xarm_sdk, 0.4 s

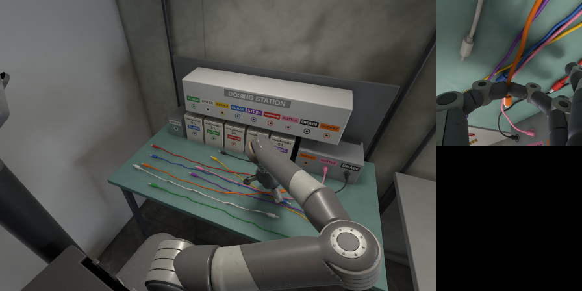R 552 -109 884, 24 -25 -94, 79 62 4, 0, tips 0 -13 158, 30 94 177, 0 7 161, -30 95 176. Base. Camera -73 -213 1648, 65 40 -65, 50 -86 -2
arm.set_servo_cartesian([551.9, -109.1, 883.9, 177.8, 20.0, 127.4])
arm.set_gripper_position(0)
arm.move_thumb(0.0, -13.4, 158.2)
arm.move_index(30.3, 94.3, 176.8)
arm.move_middle(0.0, 7.1, 160.9)
arm.move_ring(-30.3, 94.9, 176.0)
base.move(0.0, 0.0, 0.0)

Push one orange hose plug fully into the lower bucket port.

arm.set_servo_cartesian([584.2, -133.2, 887.3, 177.9, 20.8, 145.0])
arm.move_thumb(0.0, 7.4, 144.3)
arm.move_index(30.3, 93.6, 176.4)
arm.move_middle(0.0, -24.7, 135.0)
arm.move_ring(-30.3, 94.9, 175.7)
base.move(-0.1, 0.0, 0.0)
